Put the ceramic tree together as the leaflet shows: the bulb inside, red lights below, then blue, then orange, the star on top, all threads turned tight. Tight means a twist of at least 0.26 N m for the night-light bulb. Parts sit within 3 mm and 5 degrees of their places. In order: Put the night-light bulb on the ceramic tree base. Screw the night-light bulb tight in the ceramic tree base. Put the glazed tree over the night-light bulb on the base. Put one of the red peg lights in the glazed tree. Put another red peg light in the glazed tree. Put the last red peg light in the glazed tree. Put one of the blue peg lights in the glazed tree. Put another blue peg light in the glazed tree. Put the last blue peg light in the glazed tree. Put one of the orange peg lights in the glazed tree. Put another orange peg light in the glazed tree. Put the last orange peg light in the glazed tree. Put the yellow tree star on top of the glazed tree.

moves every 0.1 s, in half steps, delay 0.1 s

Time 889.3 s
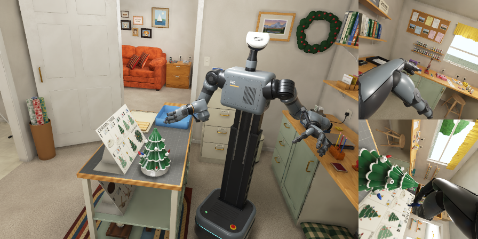C524 R491639550411539522471489405001t517534623i524558625m506545565r487542558e544658642 L653626475426547452457522588096t517513622i529394623m506393625r482393621e705633601

R546574408516450509500
R537584421517452507500
R528584434514456505500
R506576460508470503500
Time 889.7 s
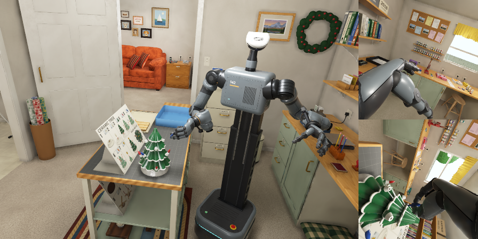C524 R501652529405532496504500400001t517534623i524558625m506545565r487542558e539657639 L653626475426547452457522588096t517513622i529394623m506393625r482393621e705633601

R489560487504484501500
R487536501
hold
hold
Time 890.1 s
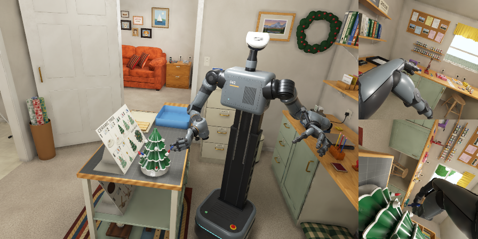C524 R501664523406531484518504402001t517534623i524558625m506545565r487542558e536655641 L653626475426547452457522588096t517513622i529394623m506393625r482393621e705633601

hold
R500502500
R497506500498500499500
R496508502497498498500
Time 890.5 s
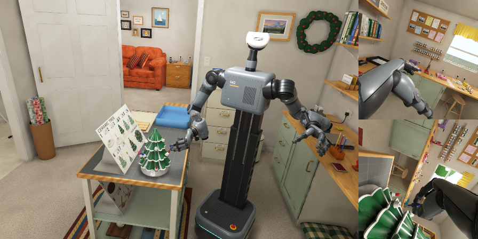C524 R501665523406531484518504402001t517534623i524558625m506545565r487542558e536655642 L653626475426547452457522588096t517513622i529394623m506393625r482393621e705633601

R495508504496498499500
R495510504496498499500
R494512501496498499500
R494510501
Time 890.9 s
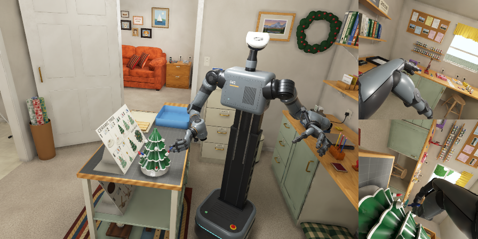C524 R500667523407532482520501402001t517534623i524558625m506545565r487542558e537655643 L653626475426547452457522588096t517513622i529394623m506393625r482393621e705633601

R494510501498498499500
R494510501e492496504
R493510503e493496503
R496510502e499498502
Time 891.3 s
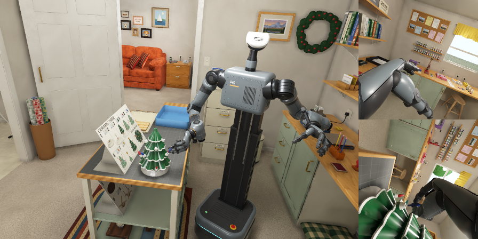C524 R499669523407532480521500402001t517534623i524558625m506545565r487542558e536655645 L653626475426547452457522588096t517513622i529394623m506393625r482393621e705633601

R496510502e502500501
R494510501
R493510503
R493510503
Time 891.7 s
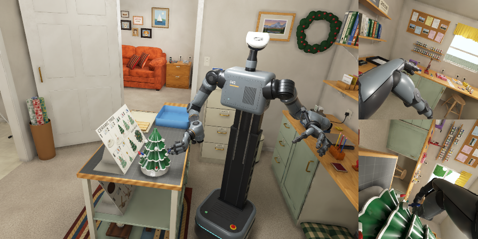C524 R498671524407532480521500402001t517534623i524558625m506545565r487542558e536654645 L653626475426547452457522588096t517513622i529394623m506393625r482393621e705633601

R496510502
R496508502
hold
hold
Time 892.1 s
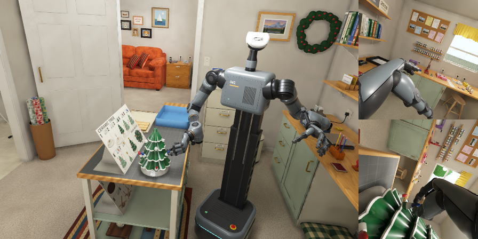C524 R497673524407532480521500402001t517534623i524558625m506545565r487542558e536654645 L653626475426547452457522588096t517513622i529394623m506393625r482393621e705633601

hold
Rt501506498
R500500500500502500500t501503499i500497499
Rt501500500i500501500
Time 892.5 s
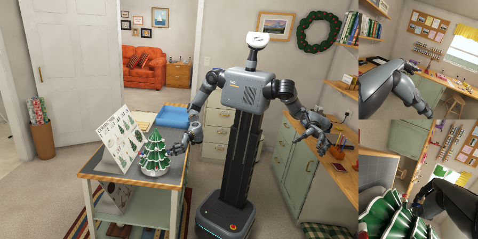C524 R497673524407532480521500402000t516534623i524558625m506545565r487542558e536654645 L653626475426547452457522588096t517513622i529394623m506393625r482393621e705633601

Rt500499500
Rt500498500i500502500
Rt500498500i500502500
Rt500497500i500503500
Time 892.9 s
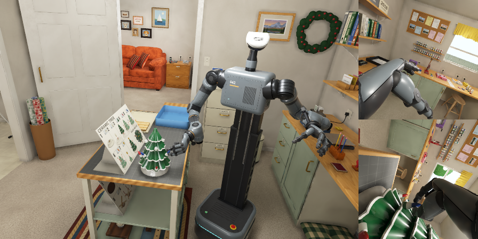C524 R497673524407532481520500402003t516532623i525560625m506545565r487542558e536655645 L653626475426547452457522588096t517513622i529394623m506393625r482393621e705633601

Rt501491500i501509500m500499504r500499504
R503494500t501490500i501510500m500499507r500498506
R513474502m500499507r500498506
R522454511498504499500m500500505r500499504
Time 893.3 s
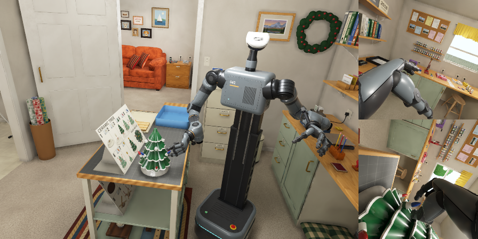C524 R497672524407532481520500402016t517524623i526569625m506544570r487541563e536655645 L653626475426547452457522588096t517513622i529394623m506393625r482393621e705633600

R517458552495518497500m500500503r500500503
R507472593492530494500m500500502
R494486619489536495500e547490575
R487494628487538493500e548482581
